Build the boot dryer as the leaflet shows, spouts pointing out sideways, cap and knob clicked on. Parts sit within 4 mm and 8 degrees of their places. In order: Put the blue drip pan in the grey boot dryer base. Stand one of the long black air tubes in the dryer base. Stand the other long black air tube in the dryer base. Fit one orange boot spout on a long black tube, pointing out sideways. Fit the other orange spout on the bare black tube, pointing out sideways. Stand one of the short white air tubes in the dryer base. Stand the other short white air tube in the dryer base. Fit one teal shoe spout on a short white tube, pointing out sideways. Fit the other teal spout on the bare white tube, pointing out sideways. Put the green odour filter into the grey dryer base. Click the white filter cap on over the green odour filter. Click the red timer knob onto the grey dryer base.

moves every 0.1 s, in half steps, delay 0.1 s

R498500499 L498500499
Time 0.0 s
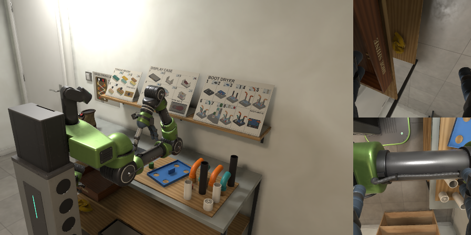C520 R467634523500600500554500584126t500425646i512574647m488574647e497657566 L333783619489588547444533424126t500575645i512426647m488426647e350741521

L487504497500494500500
L465512495497486500500
L444518490496476499500
L428524487493470499500
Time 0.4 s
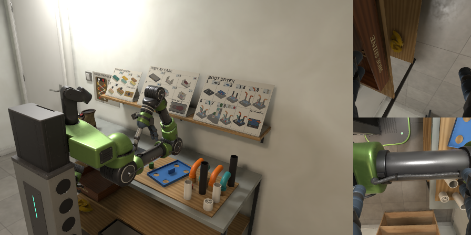C520 R467634523500600500554500584126t500425646i512574647m488574647e497657566 L327785618485589544451532419126t500575645i512426647m488426647e351741522

L426524483493470499500
L430524481494470501500
L447518482497478500500
L469510490
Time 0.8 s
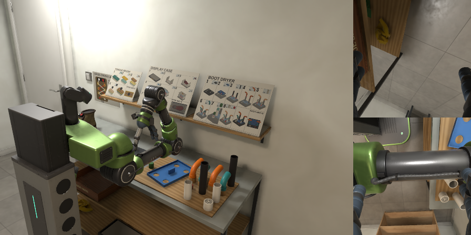C520 R467634523500600500554500584126t500425646i512574647m488574647e497657566 L316789615480590539464530412126t500575645i512426647m488426647e355742526

hold
hold
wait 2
R500496497 L498498499
R500492497e500494500 L498492499e500494503
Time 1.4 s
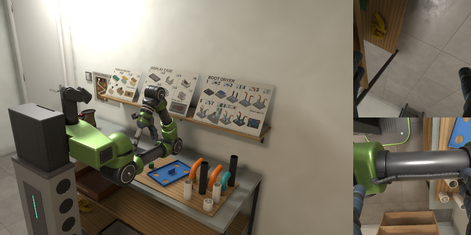C520 R467634523500600500554500584126t500425646i512574647m488574647e497657566 L316789615479590539465530411126t500575645i512426647m488426647e355742526

R500484497e500486500 L498484499e500486503
R498476499e500478500 L498476499e499476502
R498468499e500470500 L500468500e499466502
R498458499e500460500 L501458498e499458502
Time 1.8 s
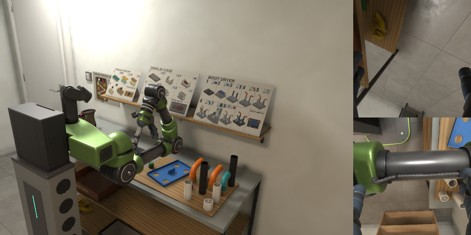C520 R468631523500600500554500584126t500425646i512574647m488574647e497653566 L315785615479590539465530411126t500575645i512426647m488426647e355739526

R498450496e500452500 L501450498e499452502
R498442496e500444500 L500442497e500450503
R498438496e500440500 L498438499e499450504
R498440499e500442500 L498438499e499450504
